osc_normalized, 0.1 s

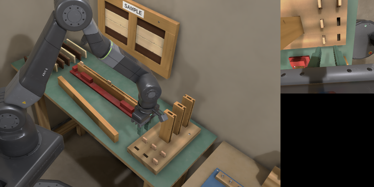R 310 -416 107, 1 0 -100, -95 32 0, 30. Base. Camera -413 -644 973, 70 25 -66, 40 -91 8

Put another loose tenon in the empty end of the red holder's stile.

[-0.091, -0.114, -0.018, 0.000, 0.000, 0.000, 0.46, 0.000, 0.000, 0.000]
